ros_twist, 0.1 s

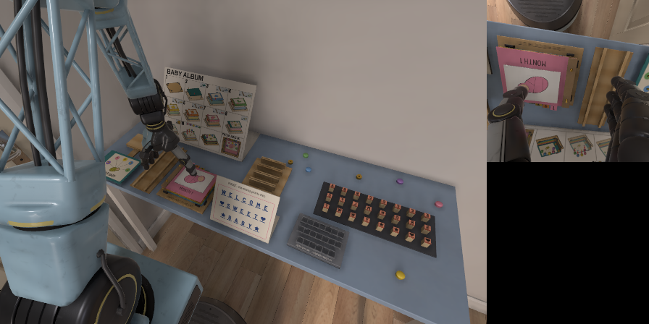R 523 198 890, 0 0 -100, 1 100 0, 150, tips 0 -89 177, 30 87 179, 0 85 178, -30 87 179. Base. Camera 51 -281 1540, 63 26 -73, 34 -94 -4

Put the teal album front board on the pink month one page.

twist: {linear: {x: -0.021, y: 0.226, z: 0.004}, angular: {x: -0.01, y: 0.01, z: 1.30}}
gripper: {position: 0.145}
thumb: {thumb_x: 0.000, thumb_y: 0.014, thumb_z: -0.002}
index: {index_x: 0.000, index_y: -0.013, index_z: -0.005}
middle: {middle_x: 0.000, middle_y: -0.011, middle_z: -0.003}
ring: {ring_x: 0.000, ring_y: -0.028, ring_z: -0.002}
cmd_vel: {linear: {x: 0.000, y: 0.000}, angular: {z: 0.00}}
